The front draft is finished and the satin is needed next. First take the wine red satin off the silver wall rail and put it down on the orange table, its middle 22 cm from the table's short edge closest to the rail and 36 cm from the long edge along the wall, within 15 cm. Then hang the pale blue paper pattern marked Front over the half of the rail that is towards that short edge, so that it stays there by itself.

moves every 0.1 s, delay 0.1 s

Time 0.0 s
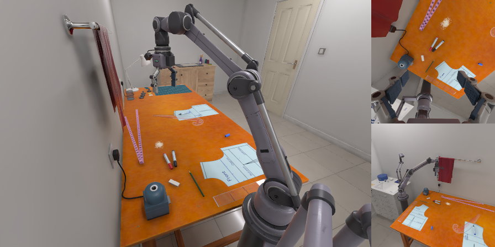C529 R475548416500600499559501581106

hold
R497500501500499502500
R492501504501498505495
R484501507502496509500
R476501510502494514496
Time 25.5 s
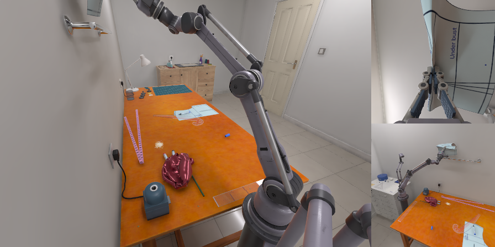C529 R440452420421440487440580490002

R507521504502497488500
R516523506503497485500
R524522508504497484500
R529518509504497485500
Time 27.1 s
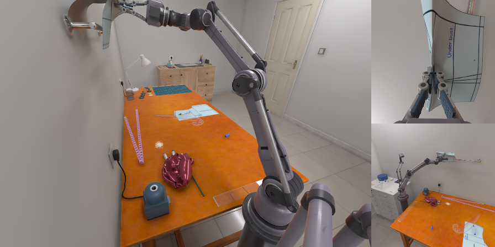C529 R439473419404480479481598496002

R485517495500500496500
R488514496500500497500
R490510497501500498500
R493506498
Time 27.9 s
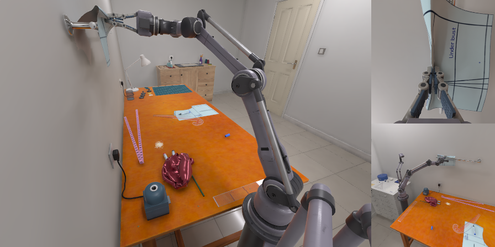C529 R430483417403487479488599497002

hold
R500500500500500500523
hold
hold
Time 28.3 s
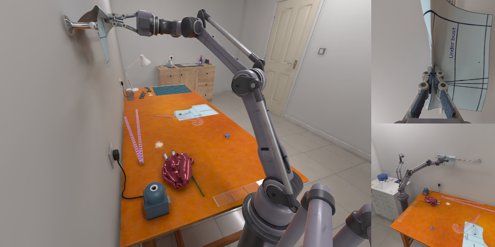C529 R430483417403488479488599497003

hold
hold
R503500500
R507499501500500500505
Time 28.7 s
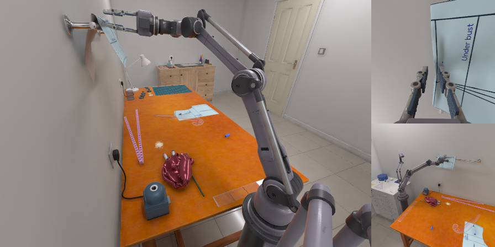C529 R430483417403487479488599497025

R516499504500500499500
R527499507500501498515
R541498512501501497500
R551498513501501497525
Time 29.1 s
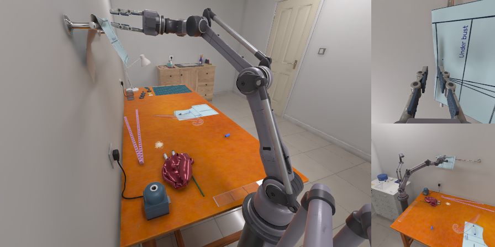C529 R437483418403489480489599497025

R551498513500502497500
R544498511500501497500
R532498508501500498500
R520499505
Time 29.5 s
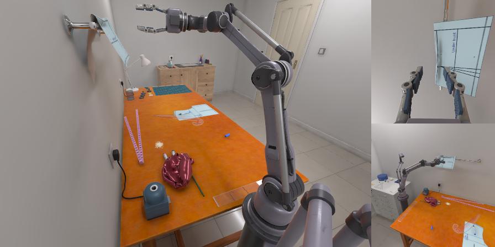C529 R458482424402493482494600499050

R510500503500501499500
hold
R500500500500500500500
hold
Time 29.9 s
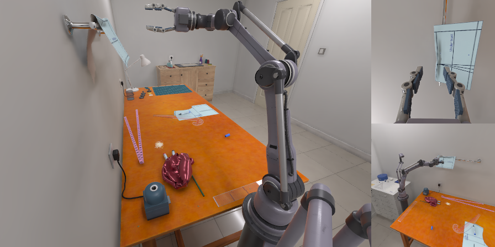C529 R464482425402495483495600499050

hold
hold
hold
hold
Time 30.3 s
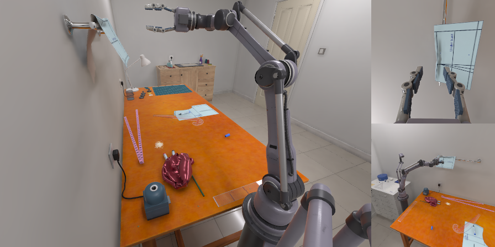C529 R464482425402495482495600499050

hold
hold
hold
hold
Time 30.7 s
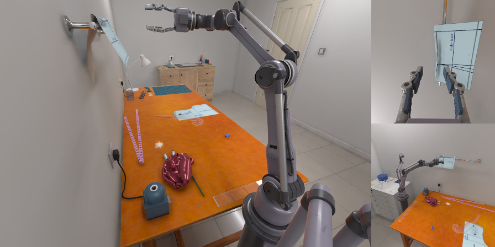C529 R464482425402495482495600499050

done
